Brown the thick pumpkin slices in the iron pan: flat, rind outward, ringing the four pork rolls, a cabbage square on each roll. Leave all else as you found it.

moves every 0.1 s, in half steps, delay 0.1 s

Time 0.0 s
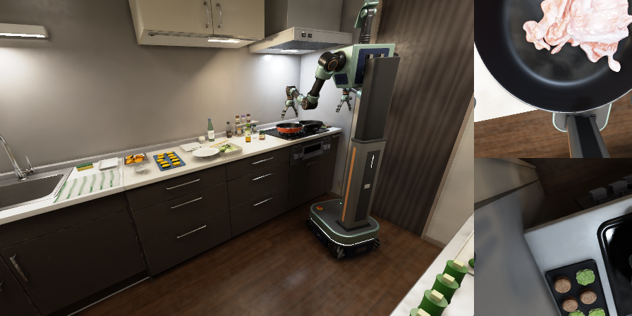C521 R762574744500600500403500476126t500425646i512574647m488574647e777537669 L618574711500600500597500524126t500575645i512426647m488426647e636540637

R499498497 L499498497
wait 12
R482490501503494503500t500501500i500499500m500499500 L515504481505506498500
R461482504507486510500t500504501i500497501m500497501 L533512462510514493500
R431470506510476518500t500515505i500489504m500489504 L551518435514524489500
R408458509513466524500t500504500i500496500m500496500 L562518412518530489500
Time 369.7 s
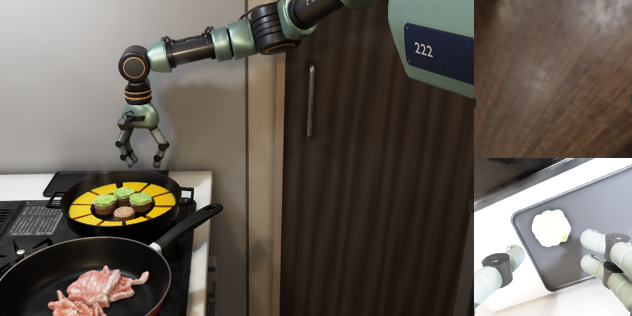C524 R439639561500600500405500532046t500468646i512531647m488531647e516561560 L608732373496599487589510544126t500575645i512426647m488426647e632600399

hold
hold
R502496498
hold
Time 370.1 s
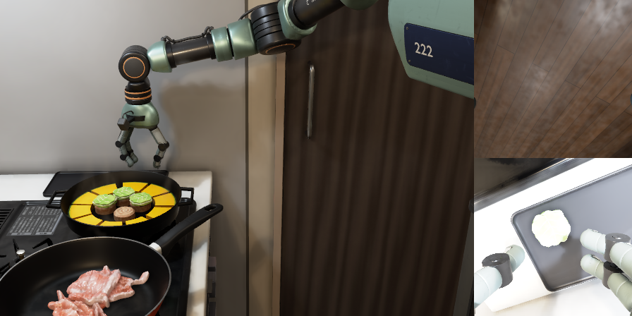C524 R439638561500600500405500532046t500468646i512531647m488531647e516561560 L608732373496599487589510544126t500575645i512426647m488426647e632600399

hold
hold
hold
hold
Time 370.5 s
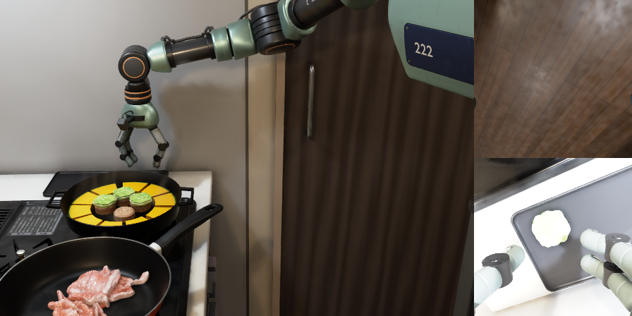C524 R439638561500600500405500532046t500468646i512531647m488531647e516561560 L608732373496599487589510544126t500575645i512426647m488426647e632600399

R506516500500514500500
R506536498500528500500
R506546496500534502500
R506546500500532502500
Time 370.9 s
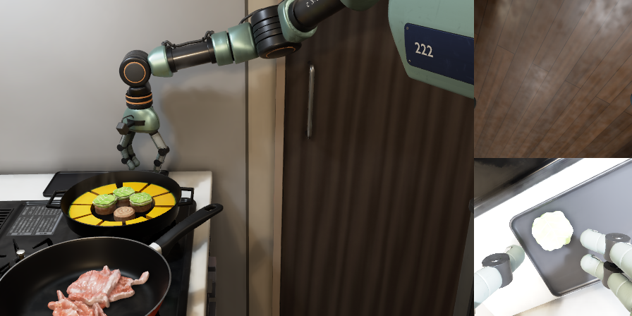C524 R439643561500600500409500541046t500468646i512531647m488531647e516564558 L608732373496599487589510544126t500575645i512426647m488426647e632600399

R504540500500520500500
R504530498
R502518498
R502510500
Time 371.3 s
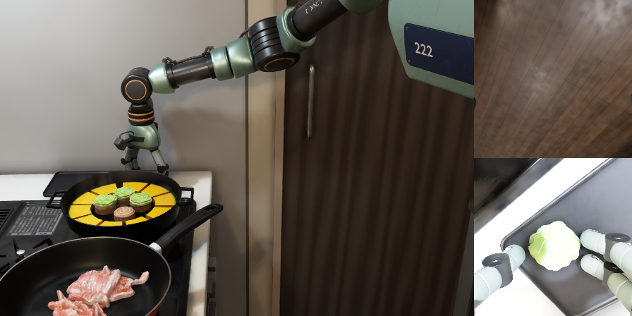C524 R440652561500600500417501555046t500468646i512531647m488531647e515569553 L608732373496599487589510544126t500575645i512426647m488426647e632600399

hold
Ri500501500
hold
hold
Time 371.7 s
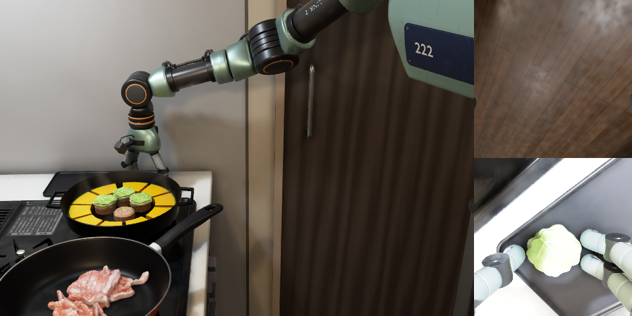C524 R440653561500600500417500555046t500468646i512531646m488531646e515569552 L608732373496599487589510544126t500575645i512426647m488426647e632600399

hold
hold
hold
hold
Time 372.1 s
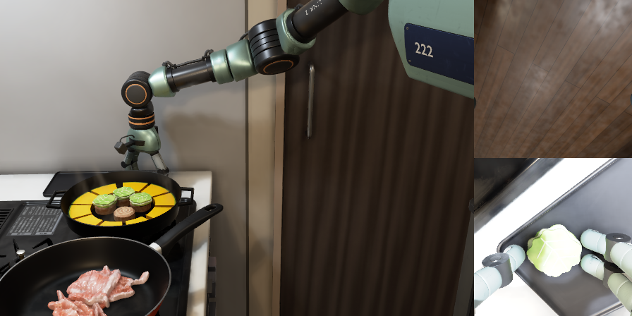C524 R440653561500600500416500555047t500468646i512531646m488531646e515569552 L608732373496599487589510544126t500575645i512426647m488426647e632600399

R502500500500502500500t500505500i500496500m500495500
Ri500495500
Rt500505500
Rt500500499i500495500m500501500
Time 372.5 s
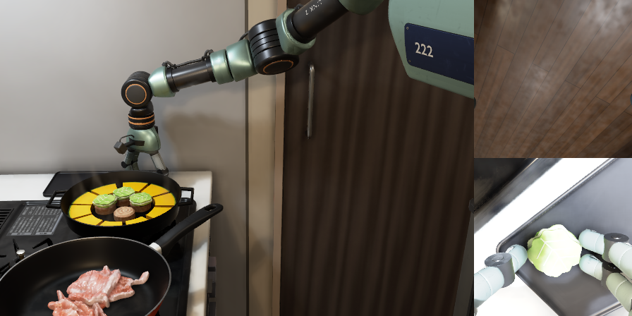C524 R440653561500600500417500556042t500470646i512528646m488530647e515569552 L608732373496599487589510544126t500575645i512426647m488426647e632600399

Ri500499500
Rt500505499i500498500m500497500
Ri500499500
hold
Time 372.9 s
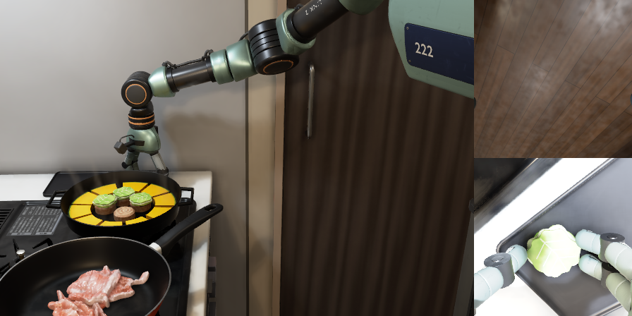C524 R440653561500600500417500556041t500470645i512526646m488529646e515570552 L608732373496599487589510544126t500575645i512426647m488426647e632600399

hold
Rt500503499i500498499
R504496500
R504490500
